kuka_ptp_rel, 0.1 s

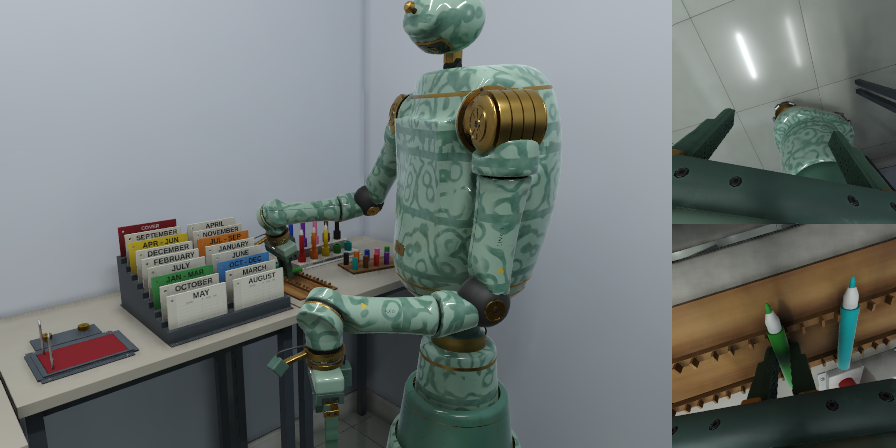R joints 13 37 -12 87 68 -129 24, 360 -460 824, -19 -29 -94, 50 -85 16, 15. L joints 2 -1 2 98 39 -119 38, 355 247 775, 0 0 -100, 0 -100 0, 110. Torso joints 412. Base. Camera 474 1032 1321, -17 -96 -23, -98 18 -1

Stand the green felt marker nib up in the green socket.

R: PTP_REL {A1 -1.01, A2 0.58, A3 1.02, A4 1.72, A5 0.72, A6 0.29, A7 0.31}
R: GRIP(0.0)
